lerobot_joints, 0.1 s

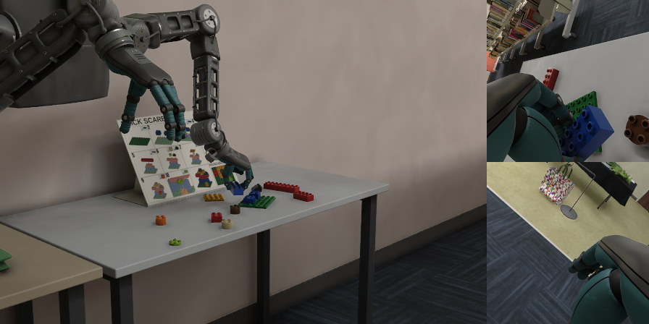R joints 44 47 -22 113 46 -96 31, 563 -298 1137, 0 0 -100, 100 0 0, 96, tips 15 -12 123, 21 106 124, 4 106 125, -13 107 122. L joints -6 101 -64 126 6 -66 117, 190 568 812, -28 30 -91, -73 -68 1, 26, tips 15 -25 124, 24 -66 125, 6 -67 125, -10 -43 56. Torso joints 402. Base. Camera 1265 -1163 1308, -51 84 -20, 86 52 0
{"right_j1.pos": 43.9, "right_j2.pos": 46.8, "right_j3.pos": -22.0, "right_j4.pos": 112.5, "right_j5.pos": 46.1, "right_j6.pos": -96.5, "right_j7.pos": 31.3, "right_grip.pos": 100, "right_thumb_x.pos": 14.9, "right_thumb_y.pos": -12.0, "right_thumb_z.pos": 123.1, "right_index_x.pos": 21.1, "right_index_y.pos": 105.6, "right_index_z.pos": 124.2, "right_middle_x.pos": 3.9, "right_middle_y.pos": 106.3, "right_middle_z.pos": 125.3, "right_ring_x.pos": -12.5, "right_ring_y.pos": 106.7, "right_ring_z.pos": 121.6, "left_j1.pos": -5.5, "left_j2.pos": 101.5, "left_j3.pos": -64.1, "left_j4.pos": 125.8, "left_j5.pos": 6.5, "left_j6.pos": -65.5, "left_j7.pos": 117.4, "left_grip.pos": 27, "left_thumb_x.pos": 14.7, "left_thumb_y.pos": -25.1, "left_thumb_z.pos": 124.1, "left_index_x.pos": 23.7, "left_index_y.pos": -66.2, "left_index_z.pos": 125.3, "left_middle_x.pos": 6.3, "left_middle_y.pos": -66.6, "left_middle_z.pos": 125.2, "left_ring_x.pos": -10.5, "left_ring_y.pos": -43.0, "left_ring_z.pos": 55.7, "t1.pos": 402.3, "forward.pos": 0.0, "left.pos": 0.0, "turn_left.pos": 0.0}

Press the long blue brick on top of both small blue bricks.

{"right_j1.pos": 43.9, "right_j2.pos": 46.8, "right_j3.pos": -22.1, "right_j4.pos": 112.5, "right_j5.pos": 46.1, "right_j6.pos": -96.5, "right_j7.pos": 31.3, "right_grip.pos": 100, "right_thumb_x.pos": 14.9, "right_thumb_y.pos": -12.0, "right_thumb_z.pos": 123.1, "right_index_x.pos": 21.1, "right_index_y.pos": 105.6, "right_index_z.pos": 124.2, "right_middle_x.pos": 3.9, "right_middle_y.pos": 106.3, "right_middle_z.pos": 125.3, "right_ring_x.pos": -12.6, "right_ring_y.pos": 106.7, "right_ring_z.pos": 121.6, "left_j1.pos": -6.9, "left_j2.pos": 104.9, "left_j3.pos": -66.9, "left_j4.pos": 122.4, "left_j5.pos": -3.7, "left_j6.pos": -56.2, "left_j7.pos": 119.4, "left_grip.pos": 12, "left_thumb_x.pos": 16.9, "left_thumb_y.pos": -47.1, "left_thumb_z.pos": 118.1, "left_index_x.pos": 22.6, "left_index_y.pos": -55.3, "left_index_z.pos": 122.3, "left_middle_x.pos": 5.6, "left_middle_y.pos": -56.6, "left_middle_z.pos": 121.3, "left_ring_x.pos": -10.4, "left_ring_y.pos": -42.2, "left_ring_z.pos": 56.2, "t1.pos": 402.3, "forward.pos": 0.0, "left.pos": 0.0, "turn_left.pos": 0.0}
